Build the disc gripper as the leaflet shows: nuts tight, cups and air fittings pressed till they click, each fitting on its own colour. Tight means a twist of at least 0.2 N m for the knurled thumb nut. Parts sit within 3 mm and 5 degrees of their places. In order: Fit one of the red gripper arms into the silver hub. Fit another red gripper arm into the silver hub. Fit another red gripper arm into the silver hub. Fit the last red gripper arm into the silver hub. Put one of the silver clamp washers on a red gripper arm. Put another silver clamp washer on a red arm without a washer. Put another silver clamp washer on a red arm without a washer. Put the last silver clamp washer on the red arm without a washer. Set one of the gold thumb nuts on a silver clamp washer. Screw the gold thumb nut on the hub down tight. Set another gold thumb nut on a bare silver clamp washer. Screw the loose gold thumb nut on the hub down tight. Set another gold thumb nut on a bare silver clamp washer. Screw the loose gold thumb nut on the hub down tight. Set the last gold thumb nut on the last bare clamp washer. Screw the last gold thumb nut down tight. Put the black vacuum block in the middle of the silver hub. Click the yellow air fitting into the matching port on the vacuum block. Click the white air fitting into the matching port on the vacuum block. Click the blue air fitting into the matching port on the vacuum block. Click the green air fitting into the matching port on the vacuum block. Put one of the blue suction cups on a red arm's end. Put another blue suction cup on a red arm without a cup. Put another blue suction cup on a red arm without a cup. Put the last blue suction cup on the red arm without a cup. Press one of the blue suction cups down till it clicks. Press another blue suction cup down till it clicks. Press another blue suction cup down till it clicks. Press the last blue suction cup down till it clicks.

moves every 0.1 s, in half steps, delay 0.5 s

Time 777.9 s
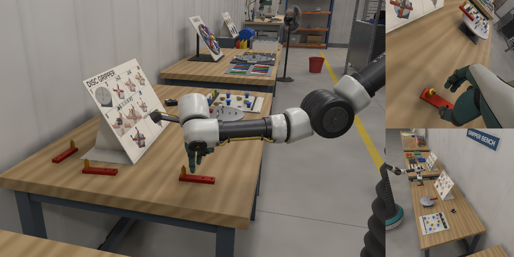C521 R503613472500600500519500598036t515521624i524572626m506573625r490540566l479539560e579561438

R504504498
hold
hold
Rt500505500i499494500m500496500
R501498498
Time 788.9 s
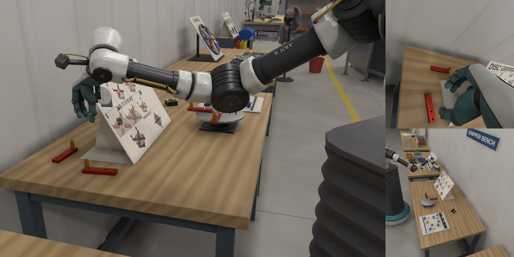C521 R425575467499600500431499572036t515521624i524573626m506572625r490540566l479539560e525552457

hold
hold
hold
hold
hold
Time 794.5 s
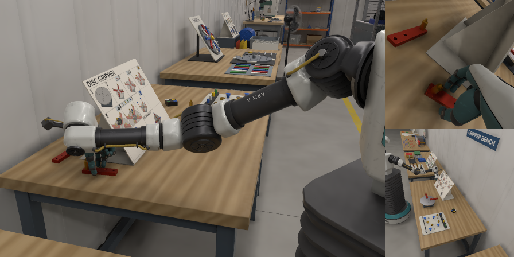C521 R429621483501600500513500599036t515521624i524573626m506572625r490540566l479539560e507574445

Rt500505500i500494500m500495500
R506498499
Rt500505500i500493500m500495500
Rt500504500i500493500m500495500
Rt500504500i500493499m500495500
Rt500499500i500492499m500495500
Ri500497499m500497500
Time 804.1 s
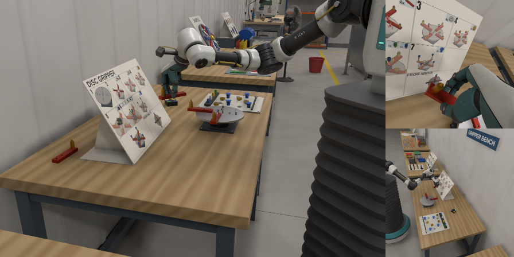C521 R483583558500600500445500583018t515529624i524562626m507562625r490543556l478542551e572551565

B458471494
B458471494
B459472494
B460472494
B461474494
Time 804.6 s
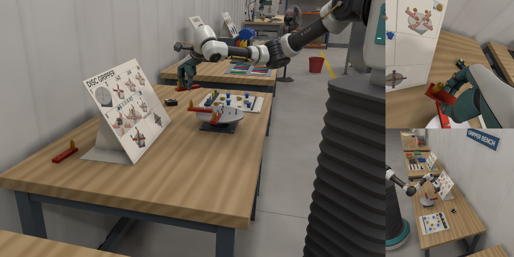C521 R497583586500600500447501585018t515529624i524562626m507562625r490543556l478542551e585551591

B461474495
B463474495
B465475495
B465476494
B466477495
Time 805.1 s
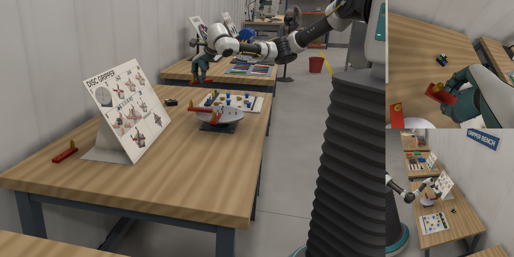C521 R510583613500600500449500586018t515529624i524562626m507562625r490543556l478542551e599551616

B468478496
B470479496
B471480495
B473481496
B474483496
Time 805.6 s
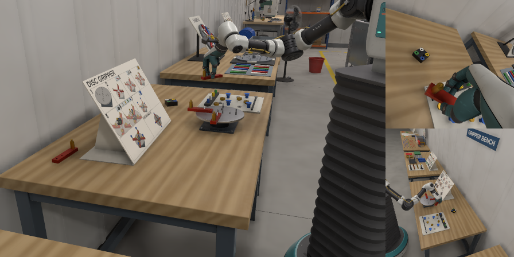C521 R523583636500600500450500587018t515529624i524562626m507562625r490543556l478542551e612551638

B476484497
B478485497
B481486497
B482488497
B484489498
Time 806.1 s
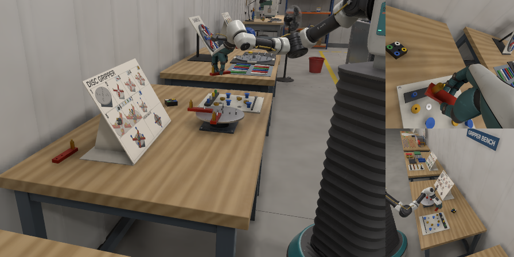C521 R534583655500600500452500588018t515529624i524562626m507562625r490543556l478542551e623551655

B487491498
B489492498
B490493499
B492495499
B495497499
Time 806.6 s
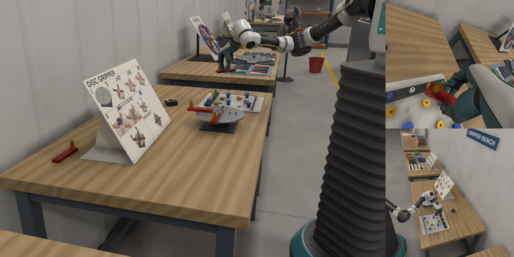C521 R542583668500600500453500588018t515529624i524562626m507562625r490543556l478542551e631551668

B498498499
hold
hold
hold
hold
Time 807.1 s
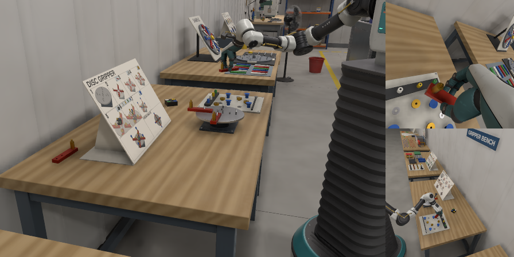C521 R546583675500600500453500588018t515529624i524562626m507562625r490543556l478542551e635551674

hold
R504494469500488500500
R503492437500474500500
R505488402500456500500
R505486388502446501500
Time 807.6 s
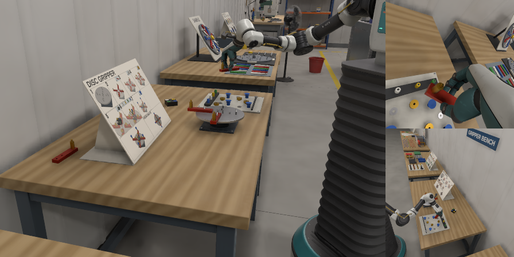C521 R546583676500600500453500588018t515529624i524562626m507562625r490543556l478542551e635551675

R506488386500438500500
R505490388499434502500
R505488395499434502500
R506490398499434502500
R503488401500432500500
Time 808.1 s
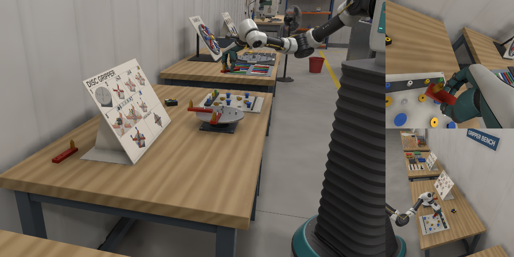C521 R547582666500600500440500580018t515529624i524562626m507562625r490543556l478542551e636555672

R504490404500432500500
R504490407500434500500
R506490405497434501500
R504490407497434501500
R504488407499434502500
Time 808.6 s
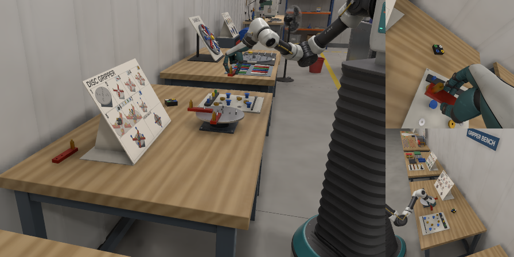C521 R548580640499600500407499537018t515529624i524562626m507562625r490543556l478542551e638564664

R506490405500432500500
R505492402500432500500
R503496401498432499500
R505504400497434501500
R506522401499434502500
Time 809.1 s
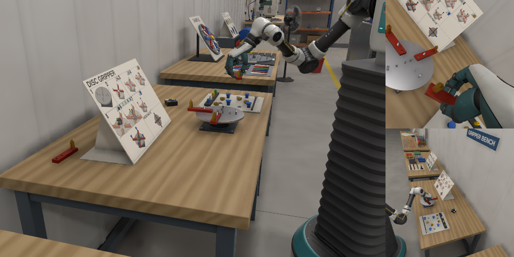C521 R550578617499600499402499481018t515529624i524562626m507562625r490543556l478542551e636569654

R506544405499434502500
R506566427500438500500
R503580456500448500500
R505580482500462500500t502522493i498488496m499489495
R503564495497476501500
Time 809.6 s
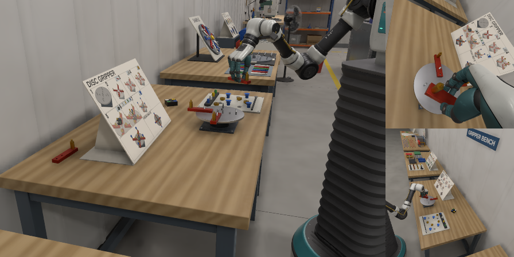C521 R551578593500600499428499431018t515529624i524562626m507562625r490543556l478542551e629572635

R503536499
R503512499
hold
hold
hold
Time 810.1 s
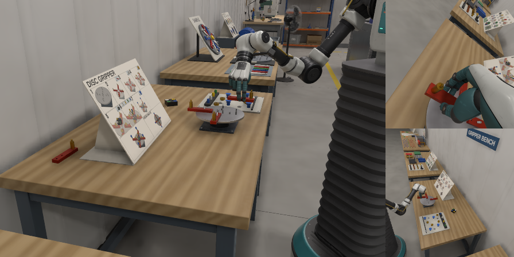C521 R551594578501600499468499405018t515529624i524562626m507562625r490543556l478542551e628573621

hold
R502496501
hold
hold
R503496499
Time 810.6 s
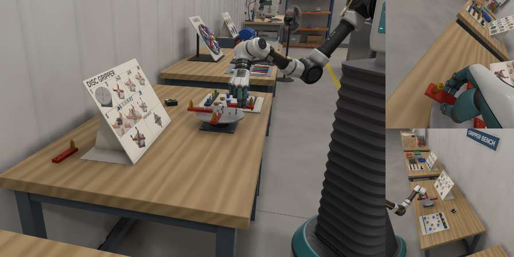C521 R552599577501600498472498404018t515528624i524562626m506562625r490543556l478542551e629574622

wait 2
R504498498502498501500
R505502496
R505502496
R504502498
R504504498
R504506498
R501508498
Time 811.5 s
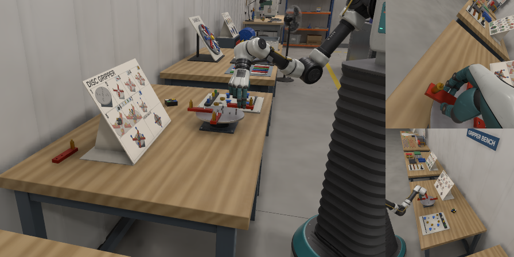C521 R552600578500600498473498404018t515528624i524562626m506562625r490543556l478542551e629574622

R501510498
R501510498
R503508499
R503508499
R503508499
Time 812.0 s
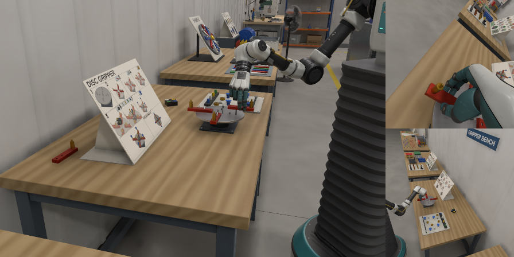C521 R552602577501600498473499404018t515528624i524562626m506562625r490543556l478542551e629574621

R503508499
R503508499
R503506499
R503504499
hold
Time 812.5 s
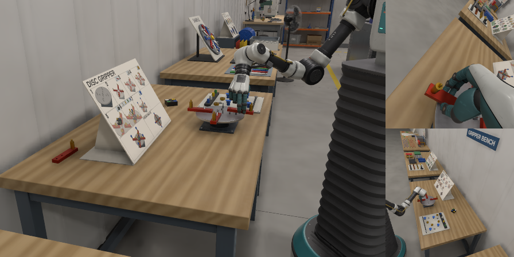C521 R552605577500600498473498404018t515528624i524562626m506562625r490543556l478542551e630575621

hold
Rt502517495i499491497m499492497
Rt501506499i500497499m500497499
Rt500499500i500501500m500501500
R503494499t500497500i500503500m500503500
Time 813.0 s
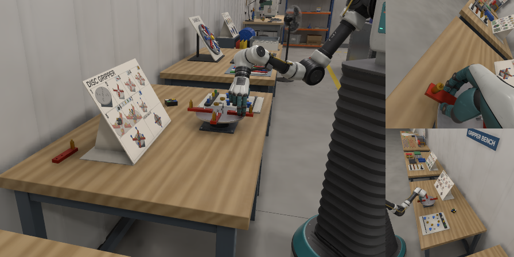C521 R552607577500600498473498404018t515528624i524562626m506562625r490543556l478542551e631575621

R503476499t500495500i499505500m500505500
R503456499t500492500i500511500m500509500r500498504l500498504
R502458497t500496500i500508500m500507500l500499503
Rr500498507l501498505
Rr500500504l500500503
Ri500499500r500500504l500500503
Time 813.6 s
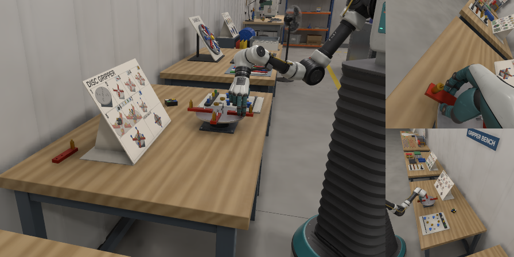C521 R552607577501600498473499404022t515526624i524564626m506564625r490543556l478542551e631575621

Rr500500502l500500502
R503496499t505502500i500504500
Rt529516498i501522499m500512502r500498507
Rt548536485i502544492m500532503r499505531l500499516
Rt546554469i502560475m499564488r494544554l493520541
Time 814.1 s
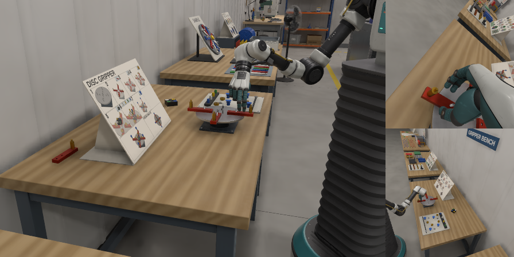C521 R552602577500600498473499404037t514521624i524573626m506573625r490541562l478540556e629574621

Rt520562456m498564477r488595532l482563538
Rt494552462m498543476r490593502l482578512
Rt485529478i500507493r500559478l487557489
Rt490511492i500501499m500503496l497521488
Rt497498505i501493507m500476516r503496503l499503497
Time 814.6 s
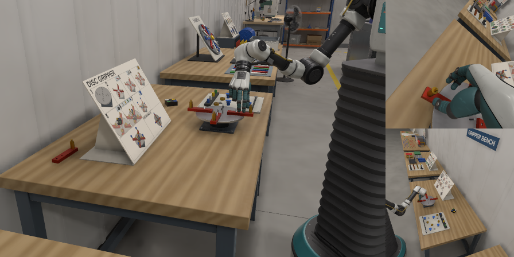C521 R552602577500600498473499404041t544535622i525596625m506587628r492539576l478538562e629574621

Rt494488514i502485512m500420517r505447521l503477512
Rt485482517i502474518m501395478r508404497l512436506
Rt477481513m501422442r507411455l517424473
Rt481490505m501470446r502452442l513450453
Rt490495502i500494503l507485463
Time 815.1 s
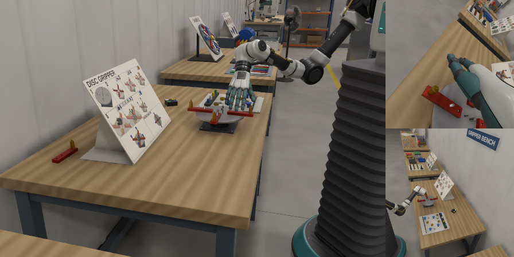C521 R552602577500600498473498404028t559602574i527640600m504651604r481642601l460617591e629574621

Rt497497500m500500493l503500484
Rt500497501r500501494l501501495
R503480499500502500500i500499500l501501497
R503450499500508500500r500500498l500500498
R501412498500518500500r500500499
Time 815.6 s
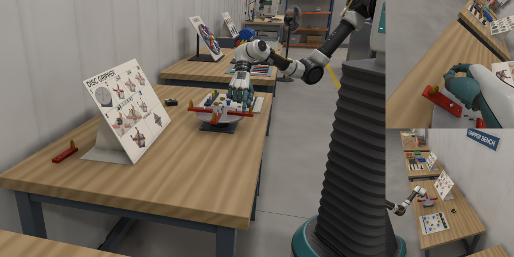C521 R552602577500600498473499404000t536582594i529613620m505540571r489537573l476537571e629574621

R501386498500528500500
R503368499500536500500
R503358499500544500500
R500358507500550500500
R493364524500552500500
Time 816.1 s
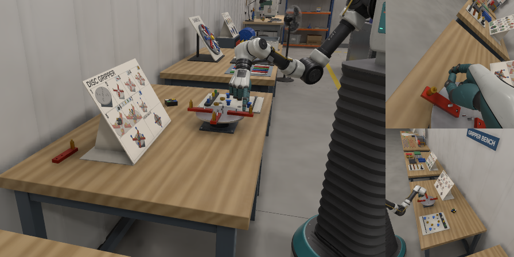C521 R552598577500600498471498404000t533579595i529610622m505540564r490537559l478538555e629574621

R482386555500554500500
R468420592501556498500
R457458618501558498500
R454486630500558500500
R454504630500556500500
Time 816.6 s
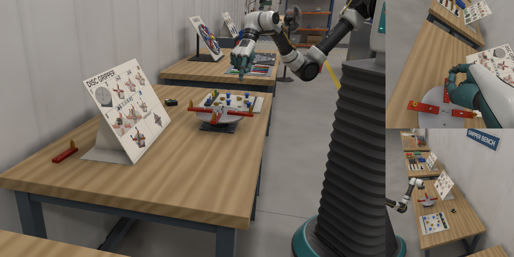C521 R552567578500600498442498418000t533578595i529610621m505540564r490537559l478537554e622569617

R454510630500554500500
R454510626502548501500
R454512626502546501500
R458512616502538501500
R462510604502532501500
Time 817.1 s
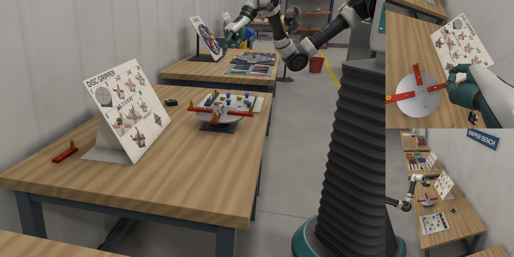C521 R543550600499600498411498454000t533578595i529610621m505540564r490537559l478537554e615560632

R474504574502520501500
R487500537
hold
hold
hold
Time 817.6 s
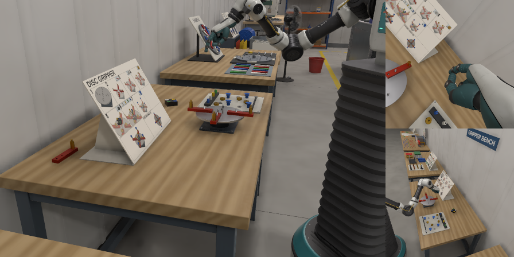C521 R530554632499600498400499494000t533578595i529610621m505540564r490537559l478537554e617553654

hold
hold
hold
B504501502
B509502505
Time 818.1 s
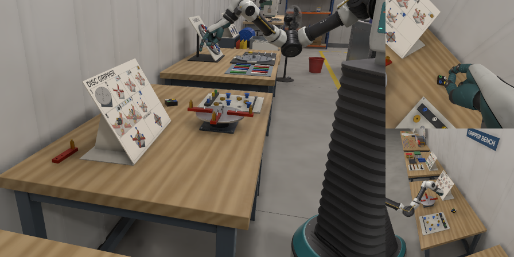C521 R526555642499600499400499503000t533578595i529610621m505540564r490537559l478537554e617550658

B513502509
B517503511
B522504514
R499498497 B527506516
B530506519
B534507521
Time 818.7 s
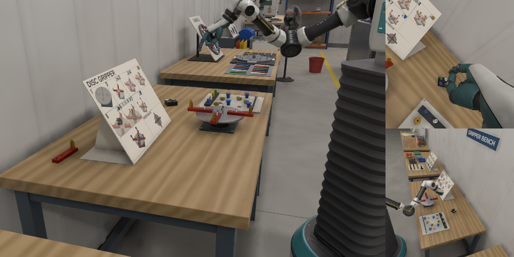C521 R525555639498600499400498502000t533578595i529610621m505540564r490537559l478537554e616550656

B537508523
B541509525
B544509527
B547510529
B549510530
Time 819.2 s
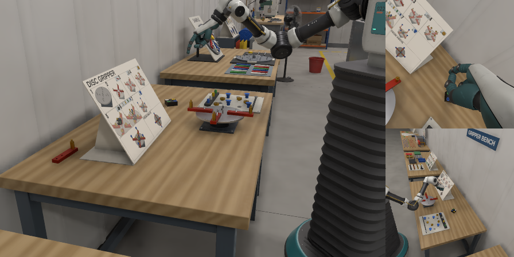C521 R510555621499600499400499496000t533578595i529610621m505540564r490537559l478537554e602550645

B550511531
B552511533
B552512533
B553512534
B554512534
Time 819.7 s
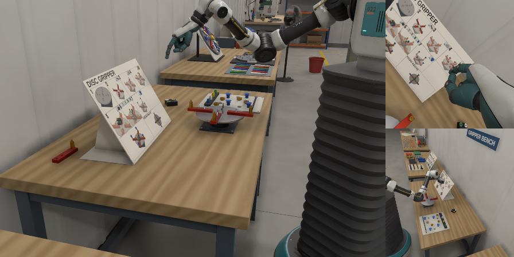C521 R489555589499600499401499487000t533578595i529610621m505540564r490537559l478537554e579550623

B553511533
B553511533
B553511532
B551511531
B549511530
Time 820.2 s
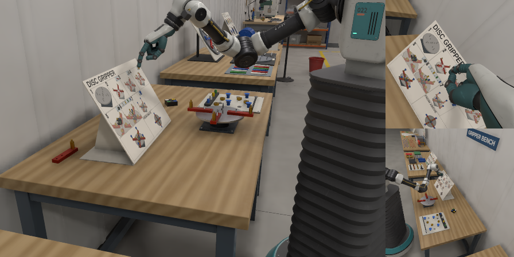C521 R467555547499600499403499475000t533578595i529610621m505540564r490537559l478537554e553550592

B547511530
B544509528
B543509527
B540508524
B536508522
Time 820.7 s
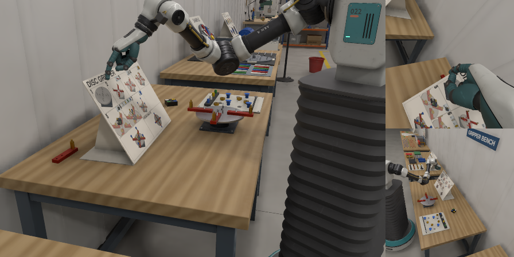C521 R451555504499600499407499464000t533578595i529610621m505540564r490537559l478537554e530550558

B532506520
B528506518
B524505515
B520504512
B515503510
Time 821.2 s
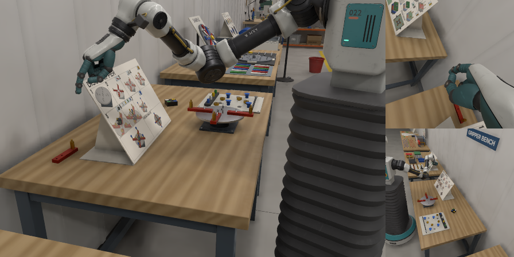C521 R441555466499600499411499455000t533578595i529610621m505540564r490537559l478537554e515550527

B511502507
B506501504
hold
hold
hold
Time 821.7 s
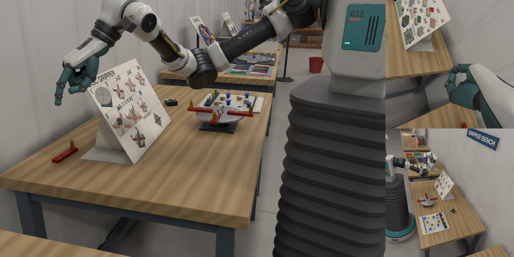C521 R437555444499600499413499450000t533578595i529610621m505540564r490537559l478537554e507550508

hold
hold
hold
hold
hold
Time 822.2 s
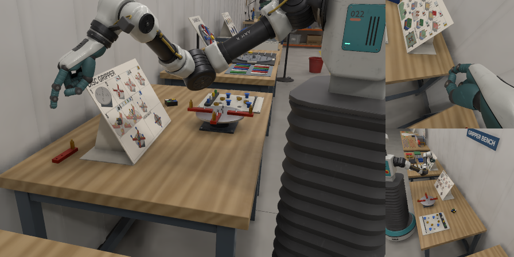C521 R437555441499600499414499449000t533578595i529610621m505540564r490537559l478537554e505550504

hold
R504500501
R503510499e498512503
R503524499e498526503
R503540499e495540504
R503546499e497544508
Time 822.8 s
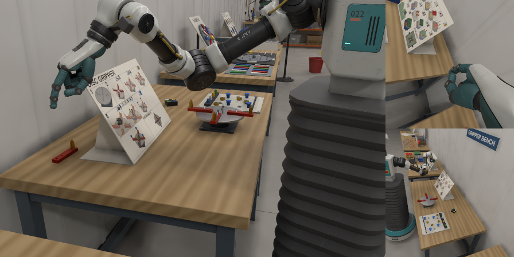C521 R437555441499600499414499449000t533578595i529610621m505540564r490537559l478537554e505550503

R503550499e498546511
R503550499500500500500e498546511
R503544499e494544508
R502540501e494542508
R502540501e493542510
